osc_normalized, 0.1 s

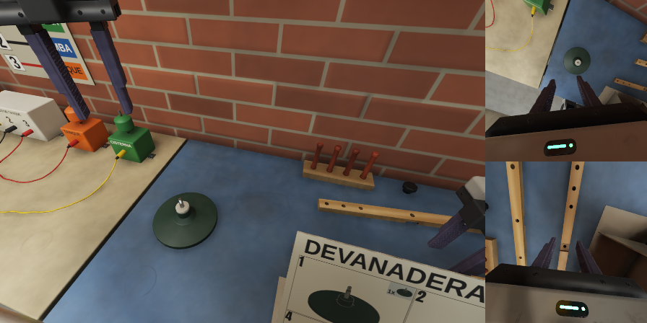R 444 -294 89, -1 0 -100, -99 -12 1, 52. L 380 329 345, 0 0 -100, 53 -85 0, 54. Base. Head 18 43. Camera 149 25 515, 70 22 -68, 30 -95 0

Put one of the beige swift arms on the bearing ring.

[0.001, 0.003, -0.070, 0.000, 0.000, 0.000, 0.19, 0.000, 0.000, 0.000, 0.000, 0.000, 0.000, 0.15, 0.000, 0.000, 0.000, 0.000, 0.000]
